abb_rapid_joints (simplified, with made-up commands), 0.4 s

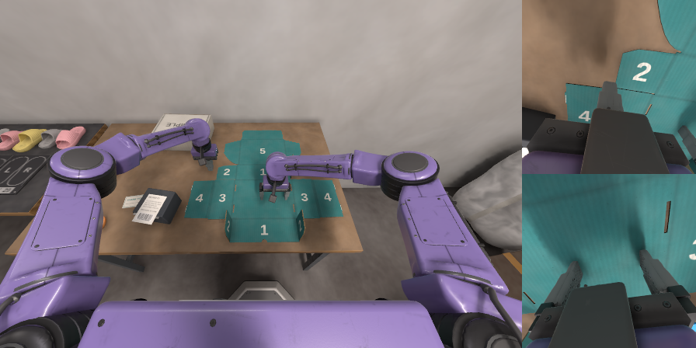R joints 89 20 65 86 -67 -77 87, 503 -56 15, 0 0 -100, 1 -100 0, 93. L joints 96 27 59 61 -48 -80 52, 625 228 64, 0 0 -100, 0 -100 0, 0. Torso joints 743. Base. Head 0 53. Camera 122 0 672, 61 0 -79, 0 -100 0
T_ROB_R: MoveAbsJ [89.3,20.1,65.2,85.8,-67.3,-76.6,86.9], v10, fine, tool0;
T_ROB_R: g_MoveTo 93.2;
T_ROB_L: MoveAbsJ [95.5,27.0,58.5,61.1,-47.5,-80.0,51.6], v10, fine, tool0;
T_ROB_L: g_MoveTo 0.0;
Set_torso [743.3];
Set_base [0.0,0.0,0.0];
Set_head [-0.1,52.8];

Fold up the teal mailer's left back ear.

T_ROB_R: MoveAbsJ [88.0,19.5,64.9,84.5,-68.1,-75.8,85.9], v20, fine, tool0;
T_ROB_R: g_MoveTo 93.5;
T_ROB_L: MoveAbsJ [94.0,25.9,58.2,59.4,-48.2,-78.5,50.7], v20, fine, tool0;
